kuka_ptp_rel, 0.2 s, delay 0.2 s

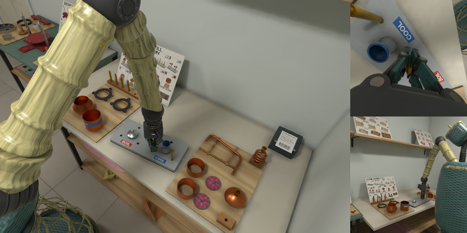R joints 143 16 -9 127 -26 -15 -27, 554 -358 64, 0 1 -100, -57 82 1, 4. Torso joints 589. Base. Camera 30 -694 913, 63 28 -72, 46 -89 5

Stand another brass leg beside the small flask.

PTP_REL {A1 -0.12, A2 0.00, A3 0.07, A4 -0.03, A5 0.03, A6 0.04, A7 0.03}
GRIP(19.3)
